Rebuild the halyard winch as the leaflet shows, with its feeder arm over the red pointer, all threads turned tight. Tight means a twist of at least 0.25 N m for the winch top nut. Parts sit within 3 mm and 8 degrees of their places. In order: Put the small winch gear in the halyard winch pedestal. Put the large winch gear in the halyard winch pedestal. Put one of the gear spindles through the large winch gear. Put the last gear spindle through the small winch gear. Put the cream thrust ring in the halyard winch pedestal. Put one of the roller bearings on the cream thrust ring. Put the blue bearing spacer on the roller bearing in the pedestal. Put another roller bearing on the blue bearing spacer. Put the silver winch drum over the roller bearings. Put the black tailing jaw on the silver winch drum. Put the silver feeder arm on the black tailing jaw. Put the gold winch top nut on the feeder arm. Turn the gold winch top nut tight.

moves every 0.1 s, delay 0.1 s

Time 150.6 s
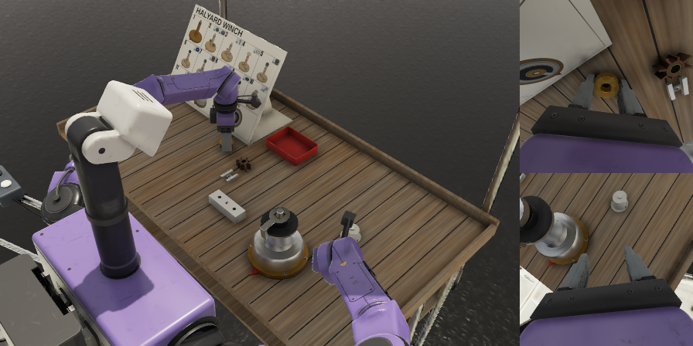C542 R543745450506578563600500491063e543668339 L478764579500600500503500400043e419691521

L528465453500481500500
L531466448500478500500e500471489
L532468447500477500500e504472487
L532469446500477500500
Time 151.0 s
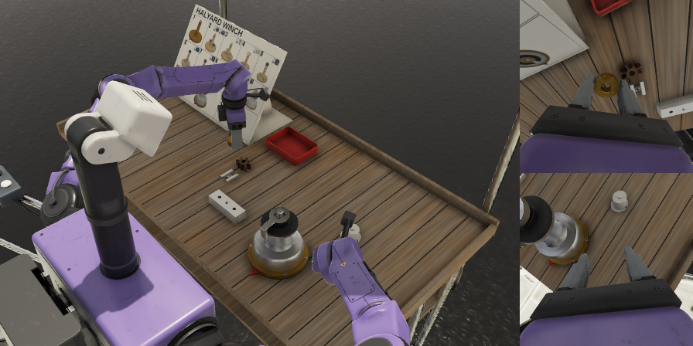C542 R543745450506578563600500491063e543668339 L487753564500600500525500403043e419681517

L532469445500477500500
L531469444500477500500
L528471443500477500500
L526473442499476500500
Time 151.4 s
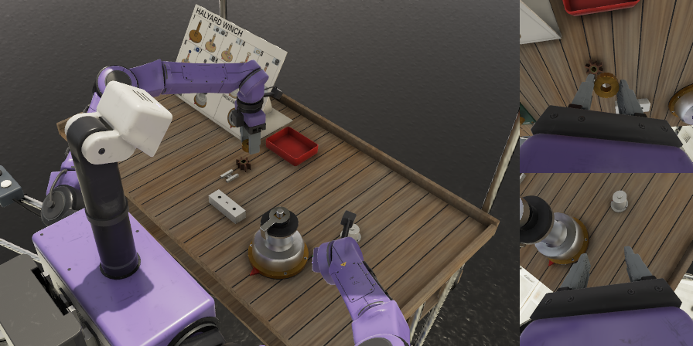C542 R543745450506578563600500491063e543668339 L499741544500600501553501415043e422674513

L523475440499476500500
L521477438499476500500
L518480436500477500500
L516481434500477500500
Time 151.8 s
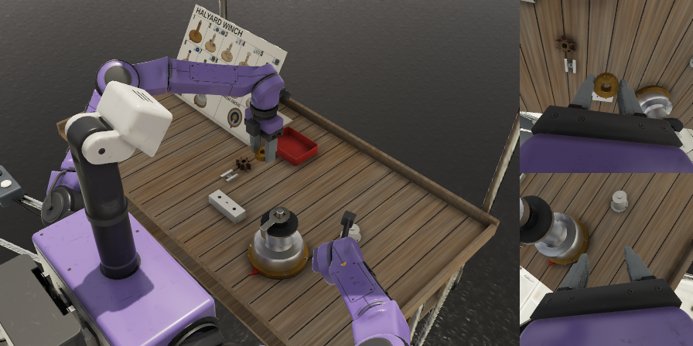C542 R543745450506578563600500491063e543668339 L506734526500600500572500430043e425667507

L513484434500477500500e508481480
L511486433500477500500e509481479
L509488432499477500500
L507488431499477500500
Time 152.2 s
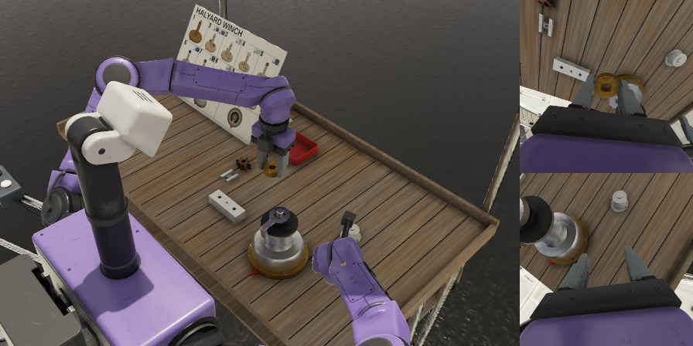C542 R543745450506578563600500491063e543668339 L511729503500600501588500452043e428661501

L507489433499477500500
L506490437500478500500
L505497450500483500500
L504503464500488500500
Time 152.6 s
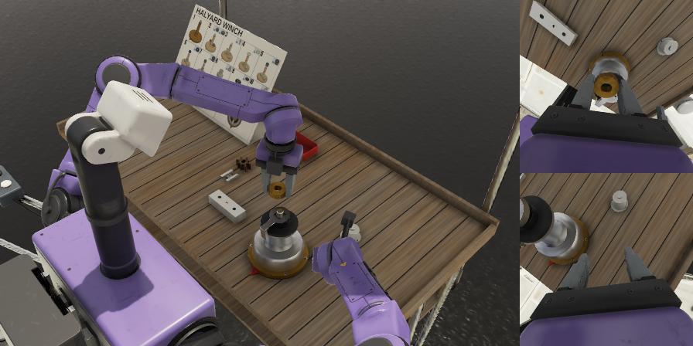C542 R543745450506578563600500491063e543668339 L514726479500600501598500478043e432657494

L502505481
hold
hold
hold
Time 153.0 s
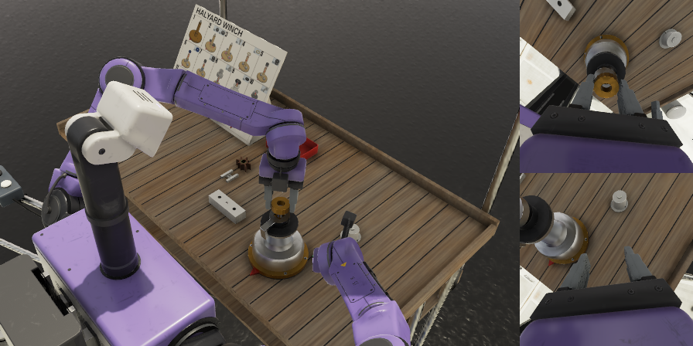C542 R543745450506578563600500491063e543668339 L514727474500600500599500484043e434657492

hold
L500503500
L500506500
L500508500
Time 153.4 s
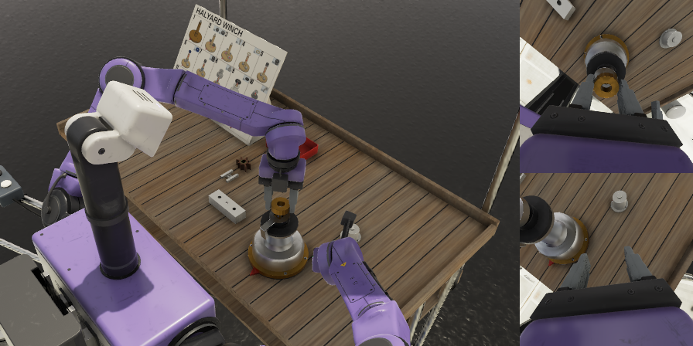C542 R543745450506578563600500491063e543668339 L514728474500600500599500484043e434657492

L500508500
L500508500
L500507500
hold
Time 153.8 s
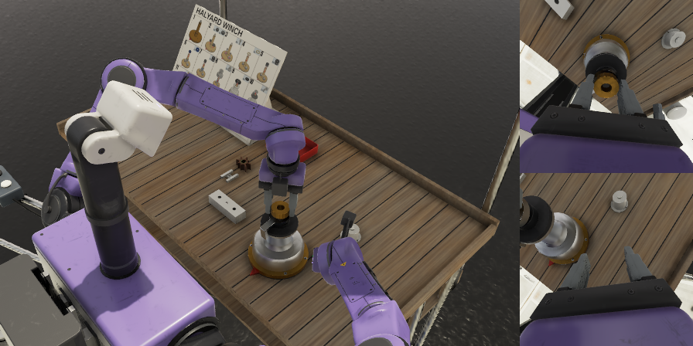C542 R543745450506578563600500491063e543668339 L514731474500600500599500484043e435658493

hold
L500501500
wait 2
L500501500500522500500
L500501500500545500500
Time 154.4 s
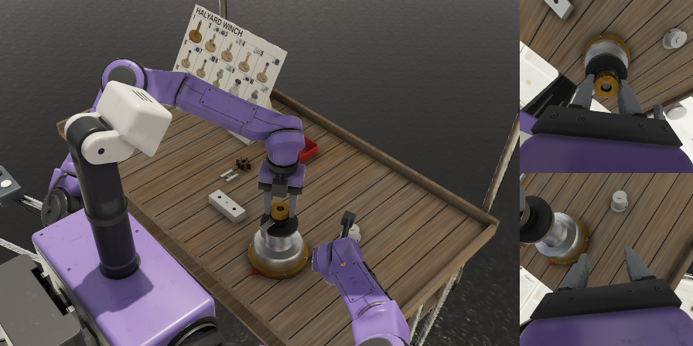C542 R543745450506578563600500491063e543668339 L514731474500600500598500480043e435658494

L500501500500564500500e500506508
L500501500500569500500
L500501500500570500500
L500501500500571500500
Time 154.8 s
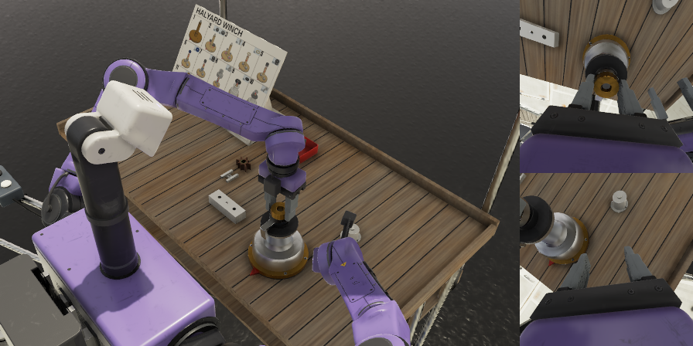C542 R543745450506577563600500491063e543668339 L514731474500600500565500424043e435660496

L500500500500571500500
L500500500500571500500
L499500500500570500500
L499500500500570500500e500505504
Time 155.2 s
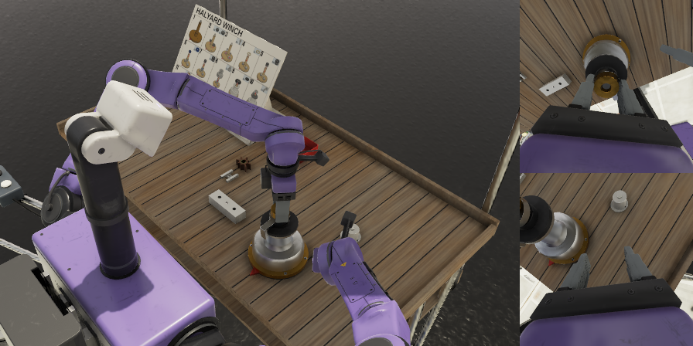C542 R543745450506578563600500491063e543668339 L514731474500600500489500401043e435663499

L499500501500571500500
L500500501500571500500
L500500501500571500500
L500500501500570500500
